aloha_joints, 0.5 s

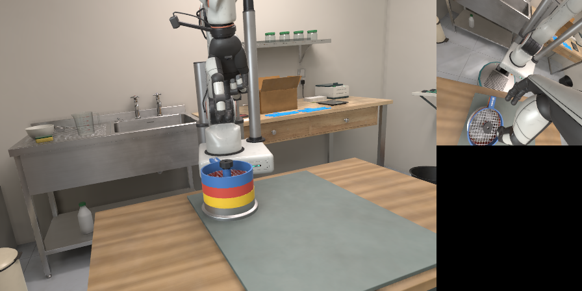R joints 1 4 93 -41 124 142, 497 -20 259, 35 -3 -94, -93 11 -35, 70, tips 21 21 176, 34 112 178, 9 113 178, -14 57 94, -30 56 84. Torso joints 505. Base. Camera 1316 -67 379, -97 3 -25, 6 99 -8
[0.016, 0.064, 1.626, -0.709, 2.158, 2.485, 0.51, 0.021, 0.021, 0.176, 0.034, 0.112, 0.178, 0.009, 0.113, 0.178, -0.014, 0.057, 0.094, -0.030, 0.056, 0.084, 0.505, 0.000, 0.000, 0.000]

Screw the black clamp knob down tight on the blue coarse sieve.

[0.019, 0.031, 1.648, -0.700, 2.148, 2.488, 0.52, 0.021, 0.021, 0.176, 0.034, 0.113, 0.178, 0.009, 0.113, 0.178, -0.014, 0.057, 0.094, -0.030, 0.056, 0.084, 0.505, 0.000, 0.000, 0.000]
